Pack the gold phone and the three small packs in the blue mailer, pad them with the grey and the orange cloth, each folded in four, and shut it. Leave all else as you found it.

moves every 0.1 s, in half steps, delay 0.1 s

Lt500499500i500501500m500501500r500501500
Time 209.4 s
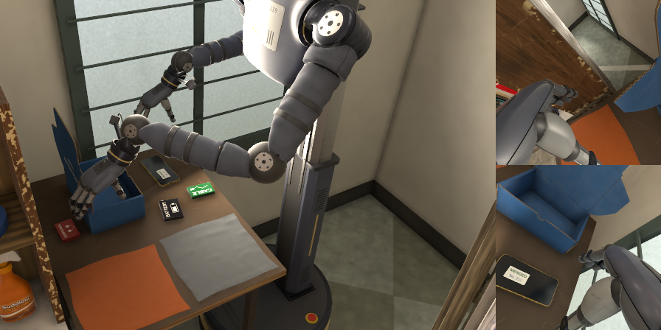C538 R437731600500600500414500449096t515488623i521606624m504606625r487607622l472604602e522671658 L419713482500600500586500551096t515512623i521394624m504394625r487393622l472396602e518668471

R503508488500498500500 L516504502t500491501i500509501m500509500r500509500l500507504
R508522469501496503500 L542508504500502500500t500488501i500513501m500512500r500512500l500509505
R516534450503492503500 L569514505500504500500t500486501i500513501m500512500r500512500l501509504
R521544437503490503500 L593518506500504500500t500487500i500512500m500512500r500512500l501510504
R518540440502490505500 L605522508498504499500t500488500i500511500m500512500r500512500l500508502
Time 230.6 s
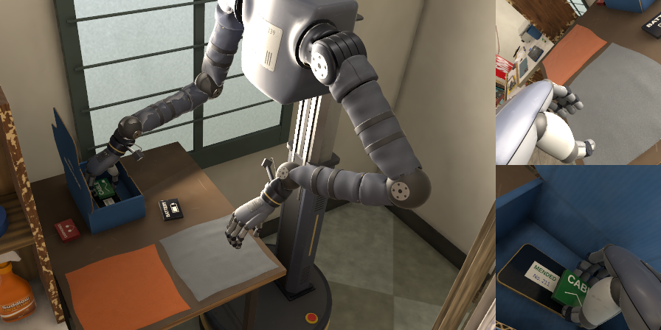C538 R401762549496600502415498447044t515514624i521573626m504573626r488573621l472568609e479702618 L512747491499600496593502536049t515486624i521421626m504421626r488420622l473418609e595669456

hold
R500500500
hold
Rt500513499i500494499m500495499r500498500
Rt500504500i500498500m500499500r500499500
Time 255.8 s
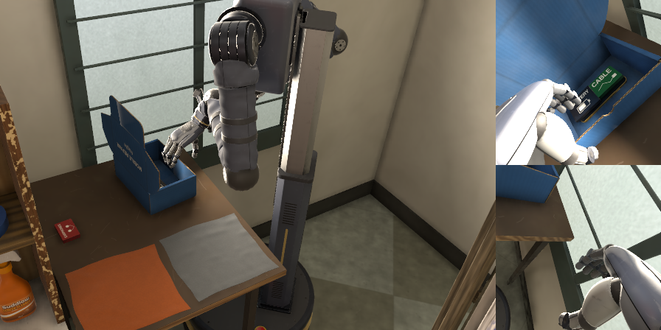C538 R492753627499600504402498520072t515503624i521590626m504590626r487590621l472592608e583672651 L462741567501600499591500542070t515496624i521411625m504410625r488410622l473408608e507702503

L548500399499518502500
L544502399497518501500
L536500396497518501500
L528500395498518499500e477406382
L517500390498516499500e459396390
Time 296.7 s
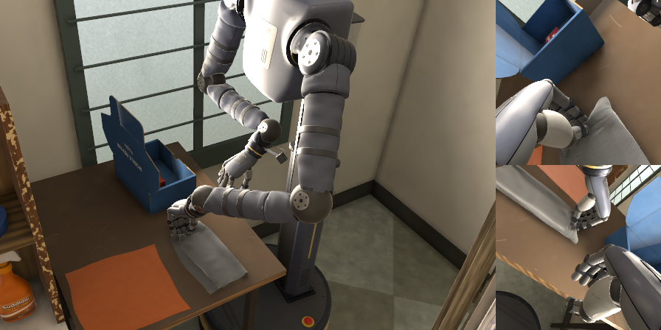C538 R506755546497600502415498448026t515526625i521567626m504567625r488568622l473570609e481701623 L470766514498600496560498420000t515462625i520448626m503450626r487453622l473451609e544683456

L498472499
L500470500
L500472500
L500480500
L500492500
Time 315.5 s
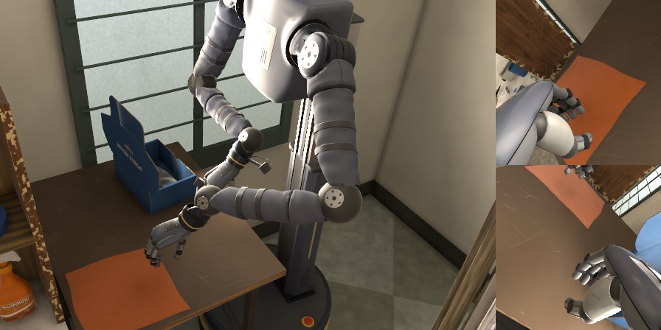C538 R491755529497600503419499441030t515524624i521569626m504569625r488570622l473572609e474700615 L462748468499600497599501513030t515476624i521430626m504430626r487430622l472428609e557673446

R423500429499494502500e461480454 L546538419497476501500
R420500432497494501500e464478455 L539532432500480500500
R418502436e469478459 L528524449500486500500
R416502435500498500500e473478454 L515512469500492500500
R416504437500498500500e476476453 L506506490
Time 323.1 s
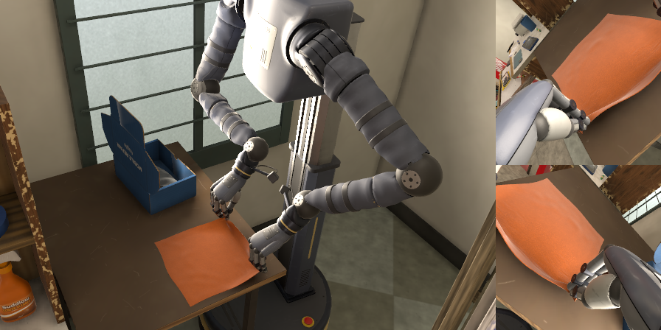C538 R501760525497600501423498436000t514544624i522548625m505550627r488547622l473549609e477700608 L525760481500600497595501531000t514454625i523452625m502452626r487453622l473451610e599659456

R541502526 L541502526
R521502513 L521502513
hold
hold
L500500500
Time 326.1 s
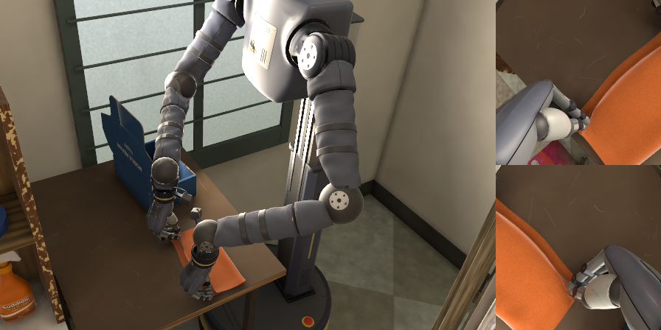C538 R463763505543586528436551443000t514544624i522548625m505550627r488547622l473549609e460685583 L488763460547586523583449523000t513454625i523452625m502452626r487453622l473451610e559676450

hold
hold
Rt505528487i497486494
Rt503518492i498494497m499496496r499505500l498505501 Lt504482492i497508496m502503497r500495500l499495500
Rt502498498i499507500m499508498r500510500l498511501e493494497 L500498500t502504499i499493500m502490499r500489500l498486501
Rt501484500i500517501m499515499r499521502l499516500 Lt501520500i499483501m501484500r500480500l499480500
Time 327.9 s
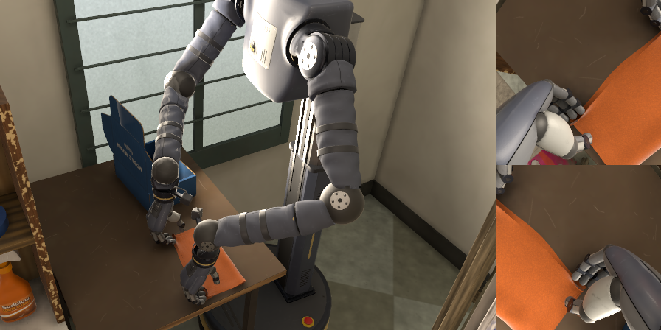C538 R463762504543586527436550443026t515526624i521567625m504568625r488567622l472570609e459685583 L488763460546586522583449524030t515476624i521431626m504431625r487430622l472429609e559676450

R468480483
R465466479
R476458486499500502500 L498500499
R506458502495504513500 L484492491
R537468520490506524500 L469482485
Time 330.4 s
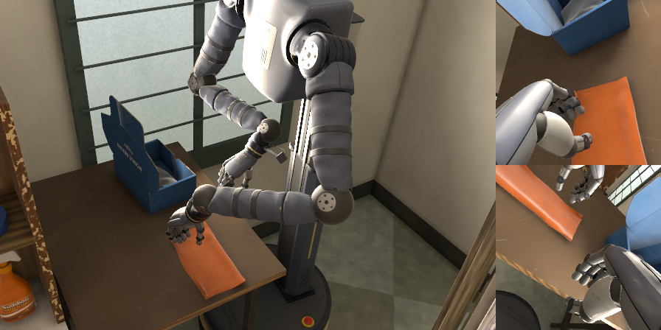C538 R506755546497600502415498448026t515526624i521567625m504568625r488567622l472570609e474699617 L475755497515599497576486437030t515476624i521431626m504431625r487430622l472429609e554680452

L497504549503534514500
L497504549503534514500
L497504544502530512500
L496502537502524512500
L497502523501514507500
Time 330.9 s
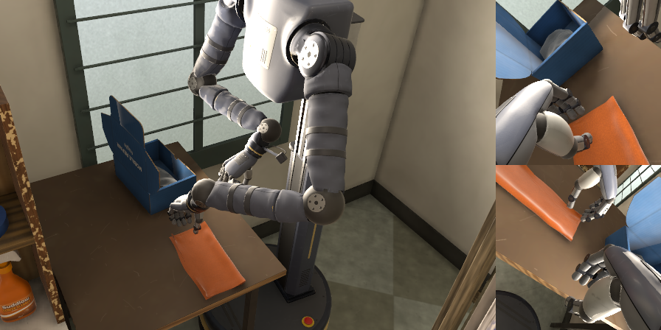C538 R506755546497600503415499448026t515526624i521567625m504568625r488567622l472570609e474699617 L474756509502600496557496418030t515476624i521431626m504431625r487430622l472429609e550682455

hold
hold
L501500498500500500500
hold
L498502499
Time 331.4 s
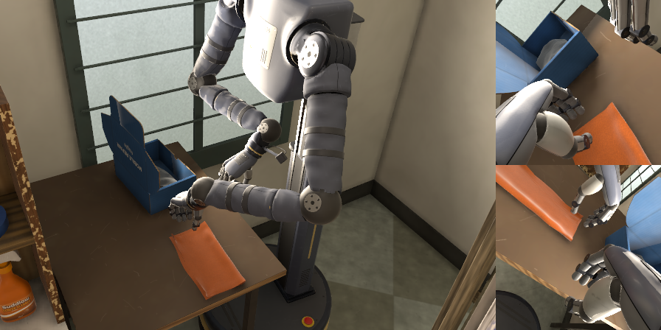C538 R506755546497600503415499448026t515526624i521567625m504568625r488567622l472570609e474699617 L473757513497600497549499413030t515476624i521431626m504431625r487430622l472429609e549683456

L494518498
L493534497501498498500
L493536497
L496530498
L498526499
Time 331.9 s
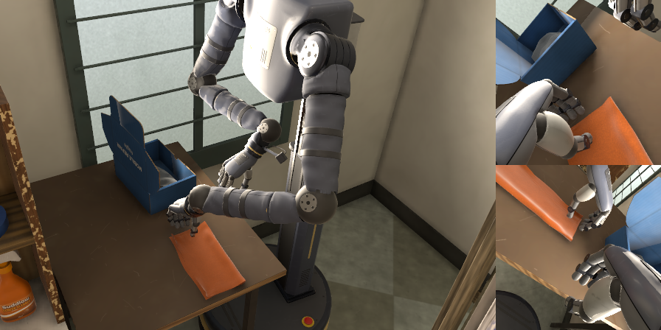C538 R506755546497600503415499448026t515526624i521567625m504568625r488567622l472570609e474699617 L472762512498600497550498413030t515476624i521431626m504431625r487430622l472429609e548685458

L500520500
L502512501
Lt500499500
hold
hold
Lt500494500i500504500m500504500r500505500l500505500
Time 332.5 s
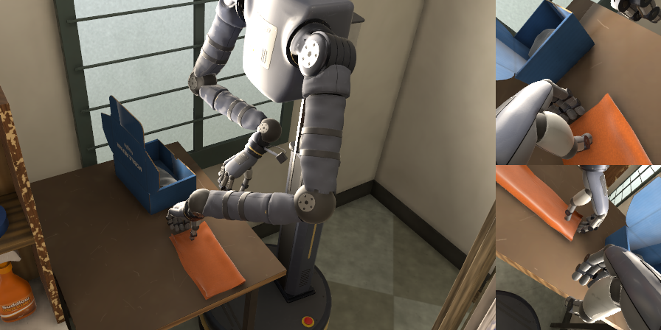C538 R506755546497600502415498448026t515526624i521567625m504568625r488567622l472570609e474699617 L471766512498600497550499413030t515477624i521432625m504431625r487430622l472429609e547686459

hold
Lt500494500i500505500m500505500r500506500l500505500
Lt501494500i500506500m500505500r500506500l500505500
Lt501494500i500506500m500505500r500506500l500505500
Lt501494499i500506499m500505500r500506500l500505500
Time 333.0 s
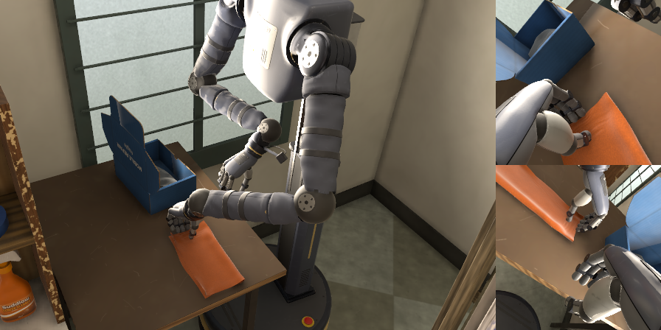C538 R506755546497600502415498448026t515526624i521567625m504568625r488567622l472570609e474699617 L471766512498600497550499413020t515472625i521436626m504437625r487439622l472436609e547686459

L503508497498500499500t500493499i500507499m500505500r500506500l500505500
Lt500496500i500506500m500505500r500506500l500505500
Lt500499500i500505500m500505500r500506500l500505500
Lt500501500i500505500m500505500r500506500l500505500
L503508499i500506500m500505500r500506499l501505500
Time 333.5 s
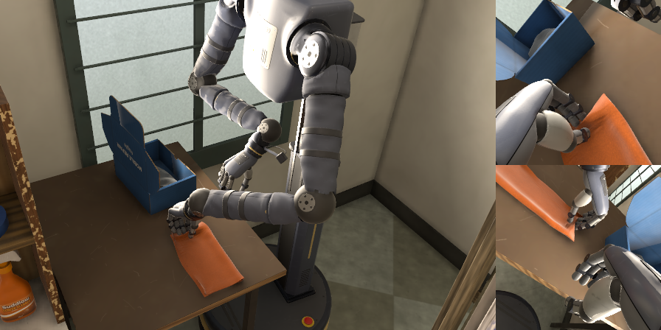C538 R506755546497600502415498448026t515526624i521567625m504568625r488567622l472570609e474699617 L471766512498600497550498414008t515468625i521444626m504445625r487448622l472444609e547686459

Li500506500m500505500l501505500
Li500507499m500505500l500505500
Lt501492498m500501499r500501500l500503500
Lt502481495i499509497m501503498
Lt503472489i499513494m501505496
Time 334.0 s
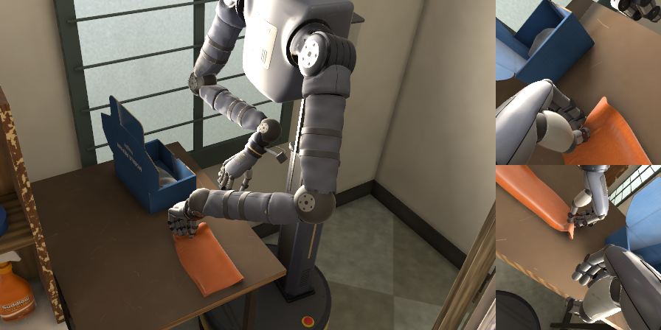C538 R506755546497600502415498448026t515526624i521567625m504568625r488567622l472570609e474699617 L471766512498600497550498414001t515467624i521451625m504451625r487453621l472451609e547686459

L503500499t504471488i499515493m501506497
L503490499t504473488m500506497
L502478501
L500470500i500517493
L500470500m501506498
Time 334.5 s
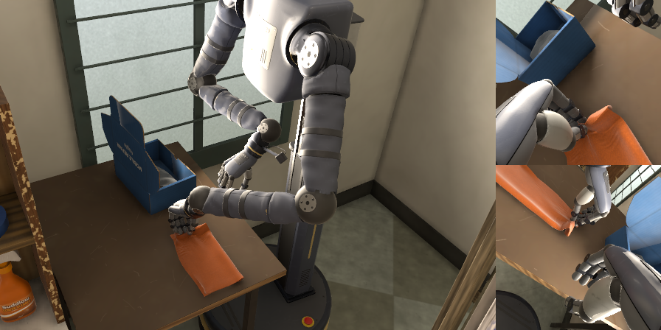C538 R505755546497600503415499448026t515526624i521567625m504568625r488567622l472570609e474700617 L472763512498600496550498413000t513462623i518450625m503452624r487453621l473451609e547685458

L500472500t505473488
L498480499m501507497
L498490499i499517492
hold
hold
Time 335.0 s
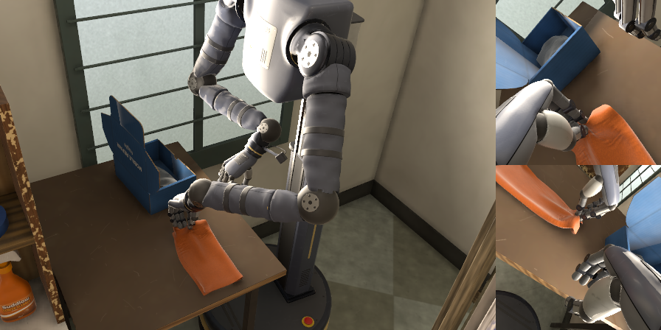C538 R505755546497600503415499448026t515526624i521567625m504568625r488567622l472570609e474699617 L471757512498600497550498413000t514462624i521451625m503453624r487453621l473451609e548683456

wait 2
L507482488507500503500
L516460472512500507500
L524446458517500511500
L531442452521500511500
L536450444521500511500
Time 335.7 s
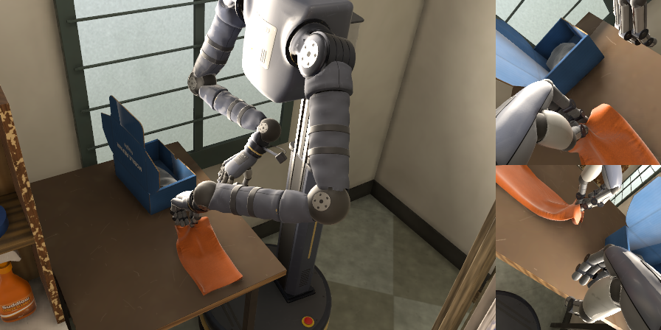C538 R505755546497600502415499448026t515526624i521567625m504568625r488567622l472570609e474699617 L474750507493600504550507414000t514462624i521450625m503453624r487453621l473451609e554677450

L537462437523500512500
L540478430523500512500
L541492426521500513500
L543506427521500513500
L542516431521500511500
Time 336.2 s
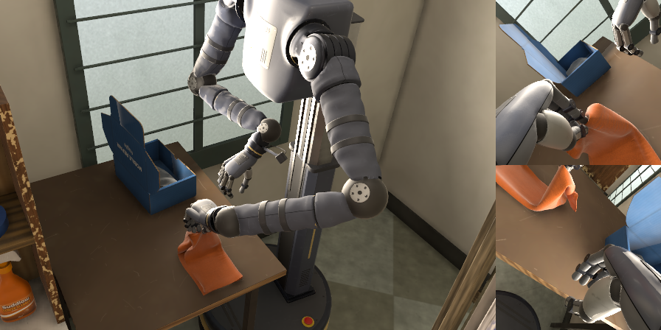C538 R505755546497600502415499448026t515526624i521567625m504568625r488567622l472570609e474699617 L484741490482595524548530417000t514462624i521450625m503453624r487453621l473451609e570666444

L537530437520500510500
L531540446515500511500
L526550457514500508500e489534521
R500500500 L522554462512500507500e476538521
L517552468510500506500
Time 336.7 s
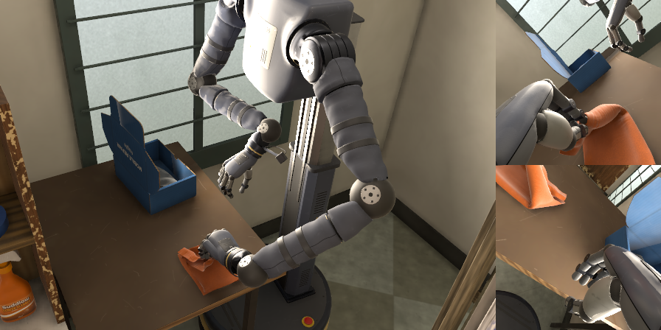C538 R506755546497600502415499448026t515526624i521567625m504568625r488567622l472570609e474699617 L493749474473588540544548424000t514462624i521450625m503453624r487453621l473451609e574671449

L515548474507500503500
L511540483504500502500
L506532492
L502518496
hold
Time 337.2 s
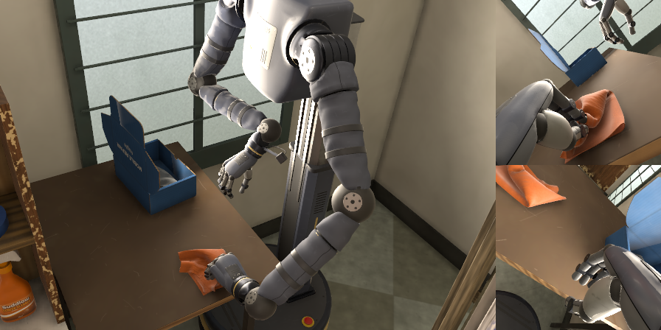C538 R506755546497600503415499448026t515526624i521567625m504568625r488567622l472570609e474700617 L497761468469584546542555428000t514462624i521451625m503453624r487453621l473451609e567680455

hold
hold
Lt504476490i498514494m502504498r500498500l499498500
Lt502490496i500502498m501495500r500491501l499491501
Lt501506500i499488500m500485501r499484501l499485501
Lt499512501i497482500m500481501r500481501l500486500
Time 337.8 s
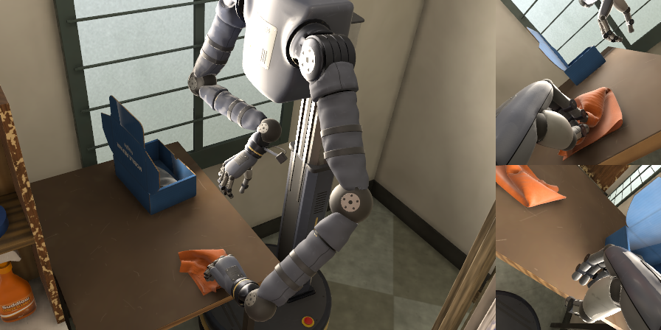C538 R506755546497600503415499448026t515526624i521567625m504568625r488567622l472570609e474700617 L497762468470584545542554427000t515462624i524451625m504452625r487452621l472450609e566680455

Lt500515501i498483499m501485500r501489499
Lt500508501i499492500m501493500r501495499l501493499
hold
Lr500499500
hold
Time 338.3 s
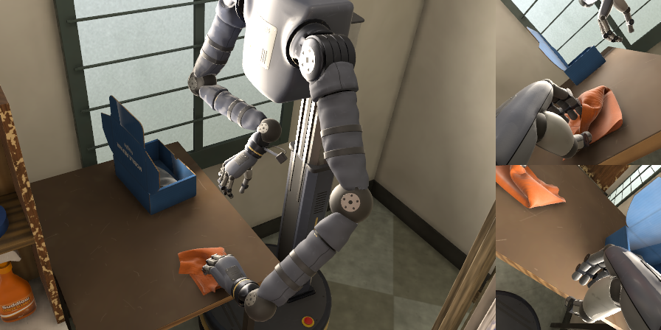C538 R506755546497600503415499448026t515526624i521567625m504568625r488567622l472570609e474700617 L497762468470584545542554428027t515474624i521432625m504432625r488433621l472432609e566680455

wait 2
L500498500
L505494493
L514488477
L517478468
L517468468
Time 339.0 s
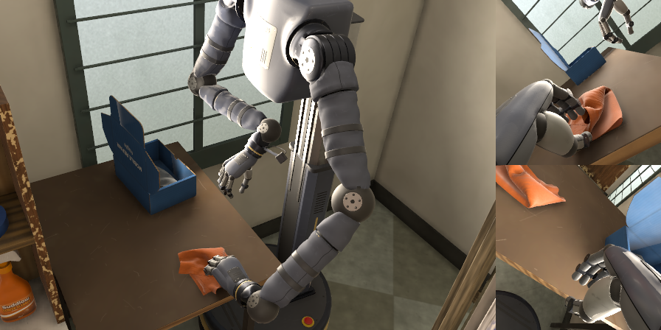C538 R506755546497600502415499448026t515526624i521567625m504568625r488567622l472570609e474700617 L499760465470584545542554428027t515474624i521432625m504432625r488432621l472430609e567679454

L503466482495500496500
L477468503487500490500
L453478524479500487500e504468476
L440494536474500485500
L432504539470500483500
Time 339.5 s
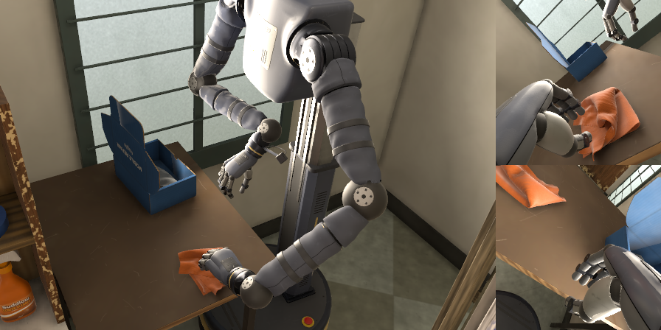C538 R506755546497600503415499448026t515526624i521567625m504568625r488567622l472570609e474699617 L495753464475589537545545423027t515474624i521432625m504432625r488432621l472430609e571672449

L429506540470498483500
L431504541470498483500
L433506542472498484500
L437504537474498485500
L449504529479498487500
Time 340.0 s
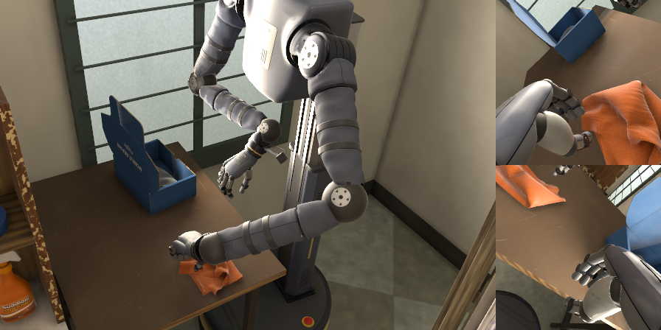C538 R506755546497600503415499448026t515526624i521567625m504568625r488567622l472570609e474699617 L476755475491599508551512415027t515474624i521432625m504432625r488432621l472430609e559671446

L467502517486498492500
L489502506
L499500502
hold
hold
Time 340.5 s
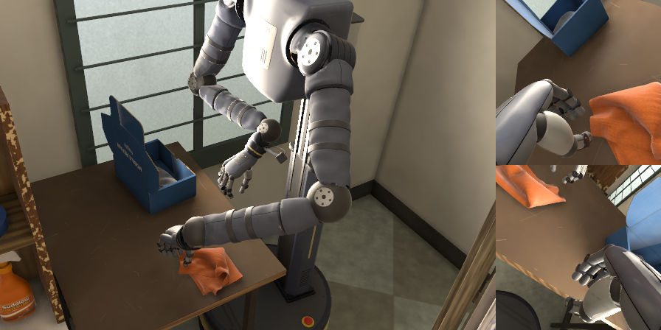C538 R506755546497600503415499448026t515526624i521567625m504568625r488567622l472570609e474699617 L470756477496600500552502415027t515474624i521432625m504432625r488432621l472430609e551672446

L500502500500486500500t500496500i500501500m500501500r500502500l500502500
L500504500500472500500t501488497i500506499m500503499e513492495
L500504500498466499500t500495499i500502500m500501500
L498504499498464499500t501489497i500506499m500504499
L500504500501464498500t500501501i501500500m499500500
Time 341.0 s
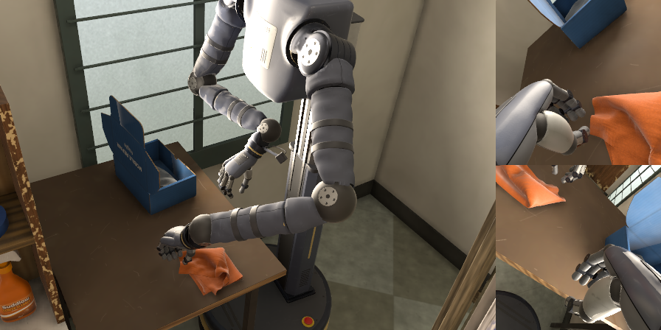C538 R506755546497600503415499448026t515526624i521567625m504568625r488567622l472570609e474699617 L470756477497600498568501427016t516466623i521436625m504434625r488434621l472432609e553671445

L500504500501464498500t499506502i500499501m500501501
L499504502498464499500i500497501m500500501
L498504504498464499500
L499504502500464500500t500502500
L499504502500464500500
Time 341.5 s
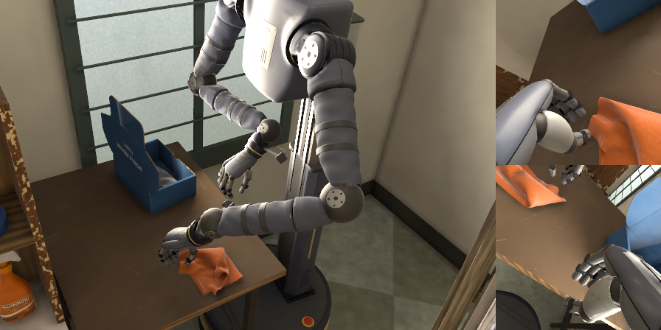C538 R506755546497600503415499448026t515526624i521567625m504568625r488567622l472570609e474699617 L470758478499600497589500454020t515470625i521435626m504435626r488434621l472432609e558673447

L500504500498464499500
L497506501498464499500
L498506499500464500500
L498504499500464500500
L500504500499466497500
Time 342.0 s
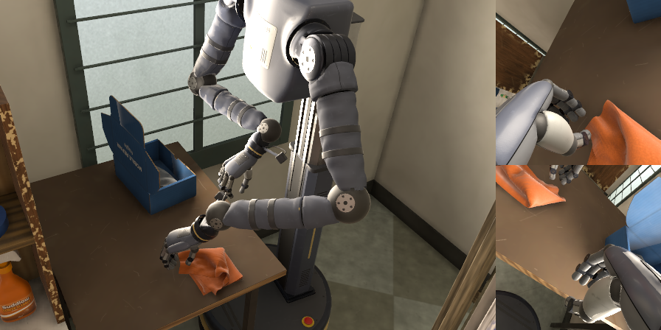C538 R506755546497600503415499448026t515526624i521567625m504568625r488567622l472570609e474699617 L469759478500600497599499486021t515471624i521435626m504435626r488434621l472432609e565681456

L499504502499466497500
L497504501498466499500
L498504499498472499500
L500502500498484499500
hold
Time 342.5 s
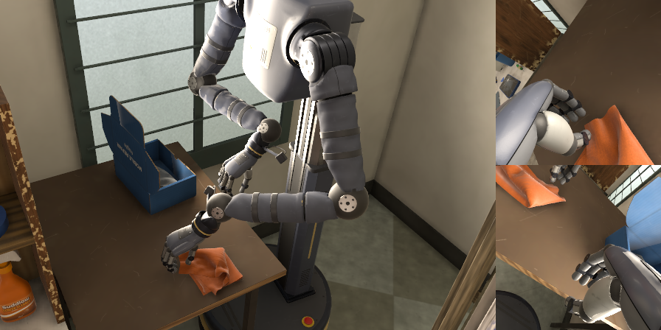C538 R506755546497600502415499448026t515526624i521567625m504568625r488567622l472570609e474699617 L469760477503600497599498515021t515471624i521435626m504435626r488434621l472432609e568690468

hold
L500500500500500500500
L500502500
L503512503
L507520505499500502500
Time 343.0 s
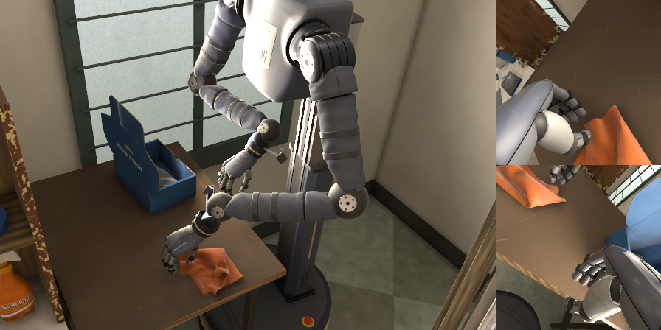C538 R506755546497600503415499448026t515526624i521567625m504568625r488567622l472570609e474699617 L469760477503600497599498517021t515471624i521435626m504435626r488434621l472432609e569691469

L506522502
L503520499
L500518500
L500516500
L502512501
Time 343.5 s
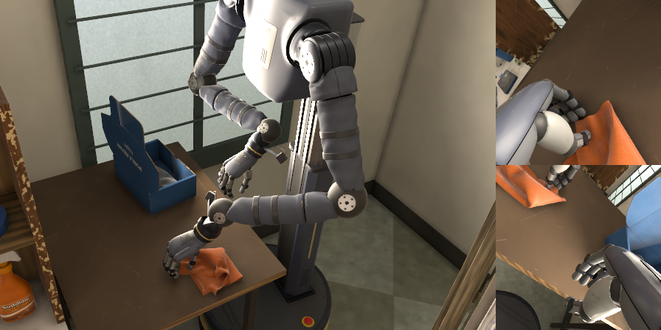C538 R506755546497600502415499448026t515526624i521567625m504568625r488567622l472570609e474699617 L470765478502600497599499517021t514472624i521435626m504435626r488434621l472432609e569692471

hold
hold
Lt501496500i500505500m500505500r500504500l500504500
Lt501495500i500506500m500506500r500505500l500505500
Lt501500500i500506500m500506500r500505500l500505500
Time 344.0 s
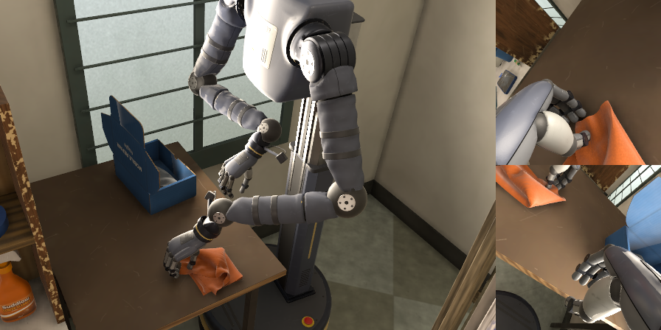C538 R506755546497600502415498448026t515526624i521567625m504568625r488567622l472570609e474699617 L470765478502600497599499517018t514471624i521438626m504438626r488436622l472434609e569692472

Li500506500m500506500r500505500l500505500
Li500506500m500506500r500505500l500504500
Li500506499m500506499r500505500l500505500
Li500507499m500506499r500505500l500505500
Lm500506499r500505500l500505500
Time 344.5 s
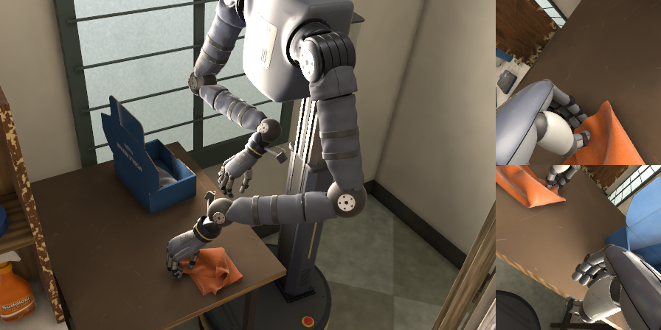C538 R506755546497600502415498448026t515526624i521567625m504568625r488567622l472570609e474699617 L470765478502600497599499517009t514472624i521447625m504447625r488444622l472442609e568692472

Li500505499m500505500r500505500l500505500
Lt502494499i500502499m500501499r500506500l500506500
Lt503483496i499507497m500503498
Lt504473491i499511495m501505496
L501508498t504473490i499511495m501506497
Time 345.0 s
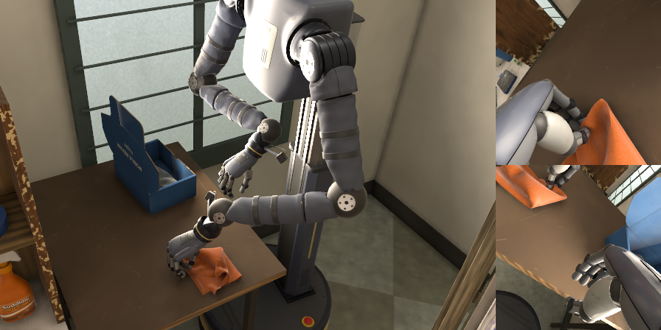C538 R506755546497600502415498448026t515526624i521567625m504568625r488567622l472570609e474699617 L470766478502600497599499517000t514467623i521453624m504452624r488452622l472450609e569692472

L501500498t504474490i498512495m501507497
L500490500t504476490
L500482500t504478491i498515493m500507497
L502480501t505478491i500517493
L502488501m500506497
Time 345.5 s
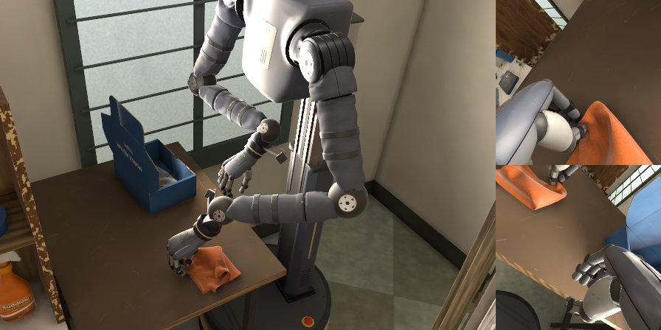C538 R505755546497600503415499448026t515526624i521567625m504568625r488567622l472570609e474699617 L470764478502600497599499517000t513461622i519451625m505455624r488453622l472451609e569692471

Lt505477490
hold
Lt504477490
L502498496500498500500
L512494486500494500500
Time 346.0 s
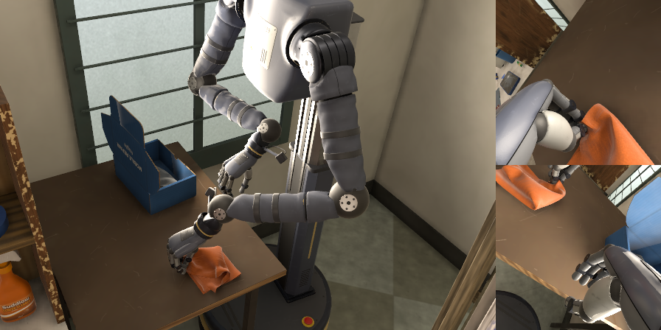C538 R505755546497600503415499448026t515526624i521567625m504568625r488567622l472570609e474699617 L470762478502600497599499517000t514460622i522452625m504456624r488453622l472451609e570691471

L524492473500488500500
L529490466500484500500
L529488466501484498500
L528488468501484498500
L522490472500486500500
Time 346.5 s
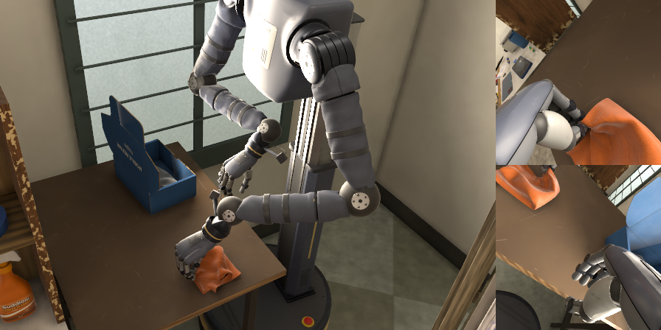C538 R506755546497600503415499448026t515526624i521567625m504568625r488567622l472570609e474699617 L477759470503600497596498529000t514460622i522452625m504456624r488453622l472451609e575689470

L513496484500492500500
hold
hold
L500500500
L503500499498498499500
L510504491493494497500e504502506
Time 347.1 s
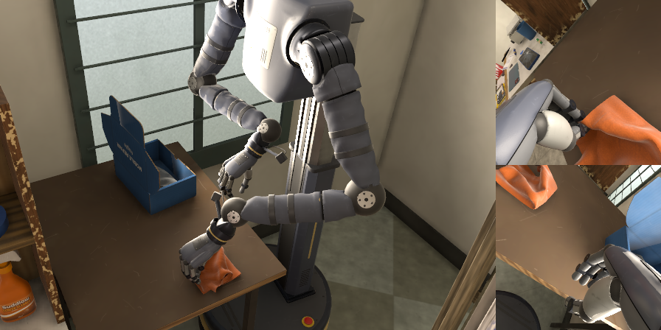C538 R506755546497600503415499448026t515526624i521567625m504568625r488567622l472570609e474699617 L479758467503600498594498534000t514460622i522452625m504456624r488453622l472451609e578688470

L519510484485490494500e505508515
L520514482483488493500
L515514485485488494500
L512516486487490495500
L509516489489492495500
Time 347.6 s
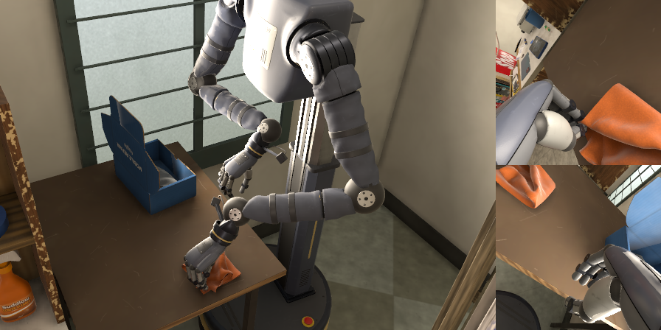C538 R506755546497600503415499448026t515526624i521567625m504568625r488567622l472570609e474699617 L483761463508599487591498542000t514459622i522452625m504456624r488453622l472451609e579690474

L505510493493496497500
hold
hold
hold
Lt504481492i497513494m501503498r500498500l500499501
Lt502495498i499500499m500492501r499492500l498492501
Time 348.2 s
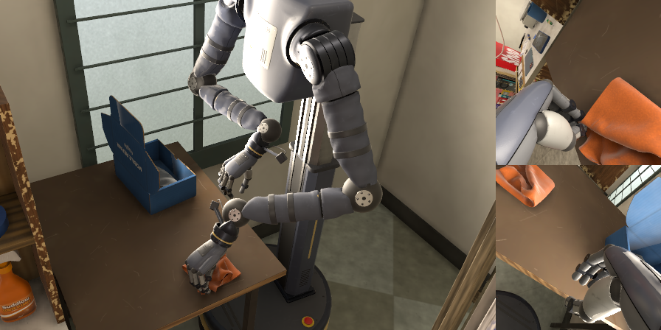C538 R506755546497600503415499448026t515526624i521567625m504568625r488567622l472570609e474699617 L485763461511598482589498545000t514459622i522452625m504456624r488453622l472451609e579692477

Lt501511502i498485501m499481502r499482500l499481501
Lt501518502i497479501m499480501r500485500l500483500
Lt502520503i499480500m501484501l501490499
Lt500509501i499490500m501492500r501493500l502494499
Li499497500
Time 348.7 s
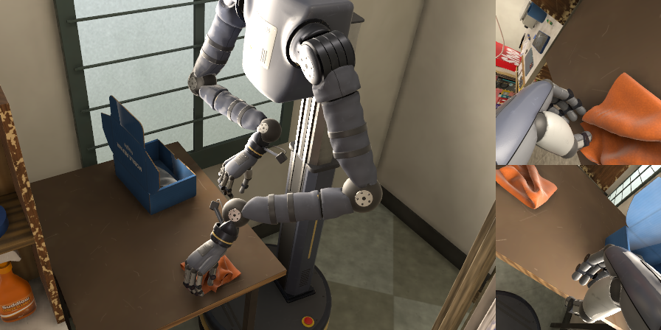C538 R506755546497600503415499448026t515526624i521567625m504568625r488567622l472570609e474699617 L485763461511598482589498545029t515476624i522431625m504432626r487435622l472432610e579692477

Lt500499500i499501500r500496500
Ll500499500
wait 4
L500498500
L492496492
L482494482
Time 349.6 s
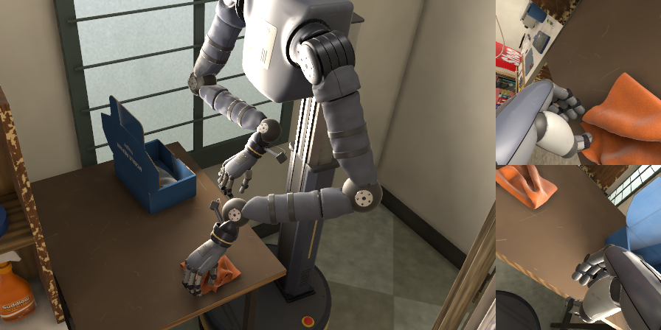C538 R506755546497600502415499448026t515526624i521567625m504568625r488567622l472570609e474699617 L485763461511598482589498545030t515476625i521431625m504431625r488430622l473428609e579692477

L475488477504506502500
L475476477507516503500
L482468482512526503500
L488464487516532504500
L492470494516534504500
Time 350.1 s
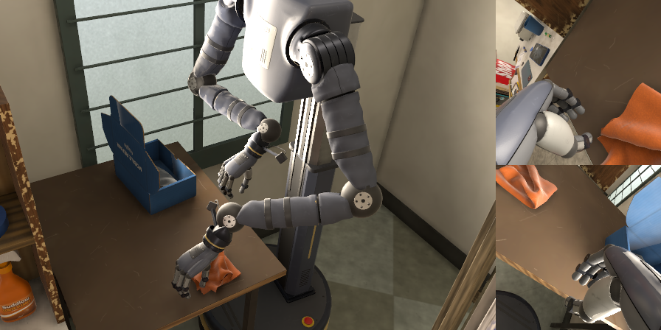C538 R505755546497600502415499448026t515526624i521567625m504568625r488567622l472570609e474699617 L479757456507599487595497532030t515476625i521431625m504431625r488430622l473428609e576687467

L491478501511536505500
L490486509508536501500
L492494514504536500500
L491498518503536499500
L491500518500538500500
